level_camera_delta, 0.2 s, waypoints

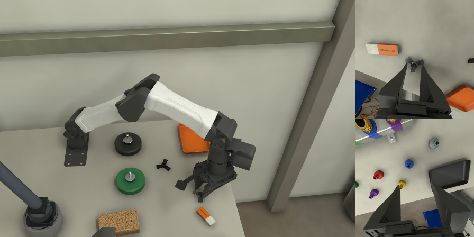R 85 887 292, -2 100 4, -5 -4 100, 75. L 109 992 667, -1 100 0, -50 -1 86, 34. Camera 1014, 3 71 70, 100 -4 0

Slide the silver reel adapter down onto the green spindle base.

L501504500500500500500
